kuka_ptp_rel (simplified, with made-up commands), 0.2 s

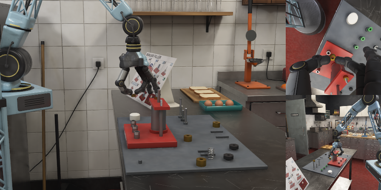R joints 37 14 -5 125 2 41 -36, 431 -334 165, 0 0 -100, 99 -14 0, 11, tips 0 -20 159, 30 99 175, 0 14 160, -30 98 175. Torso joints 528. Base. Camera -505 -1506 465, 63 75 -20, 77 -64 0

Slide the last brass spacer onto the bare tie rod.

PTP_REL {A1 2.56, A2 0.63, A3 -1.24, A4 -4.21, A5 0.59, A6 3.53, A7 -2.82}
GRIP(0.0)
SET_ring({ring_x 0.0, ring_y -2.3, ring_z 1.4})
